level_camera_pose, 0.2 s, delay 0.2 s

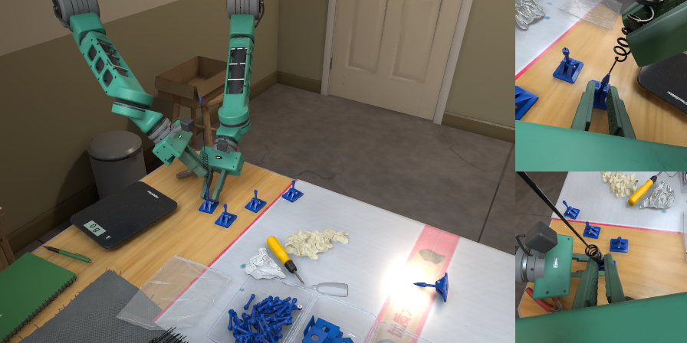R -125 637 929, 67 73 -11, -15 -1 -99, 12. L -126 720 928, -26 57 -78, -95 0 32, 21. Base. Camera 1462, 0 56 83, 100 0 0
R469659482567573489485499401012 L469680482474557422405500532021 B500500500

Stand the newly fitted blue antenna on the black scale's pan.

R468664484565575489485499401000 L468681482474557422405500532000
